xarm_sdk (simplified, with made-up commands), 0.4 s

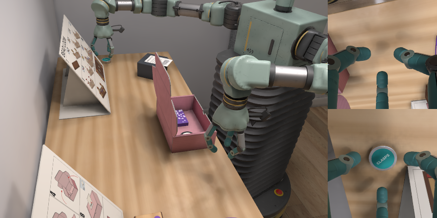R 510 -612 52, 0 0 -100, 75 66 0, 68, tips 0 -42 146, 36 21 146, -37 21 147. L 533 286 124, 0 0 -100, 1 100 0, 38, tips 0 27 147, 24 -14 147, -23 -14 147. Base. Camera 1026 695 675, -46 -68 -57, -84 54 4
right.set_servo_cartesian([510.1, -611.5, 51.7, -179.9, -0.1, 131.3])
right.set_gripper_position(405)
right.move_thumb(0.0, -42.0, 146.3)
right.move_index(35.9, 21.1, 146.4)
right.move_middle(-36.5, 20.5, 146.7)
left.set_servo_cartesian([533.3, 286.5, 124.1, 179.8, 0.3, 179.6])
left.set_gripper_position(228)
left.move_thumb(0.0, 27.0, 146.9)
left.move_index(23.7, -13.5, 146.6)
left.move_middle(-23.1, -13.6, 146.7)
base.move(0.0, 0.0, 0.0)

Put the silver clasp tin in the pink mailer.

right.set_servo_cartesian([509.6, -611.7, 14.7, -180.1, -0.1, 131.3])
right.set_gripper_position(407)
right.move_thumb(0.0, -42.3, 146.3)
right.move_index(36.1, 21.3, 146.5)
right.move_middle(-36.9, 20.6, 146.7)
left.set_servo_cartesian([533.2, 286.4, 124.2, 179.9, 0.3, 179.6])
left.set_gripper_position(227)
left.move_thumb(0.0, 26.8, 146.8)
left.move_index(23.8, -13.6, 147.0)
left.move_middle(-23.3, -13.5, 146.7)
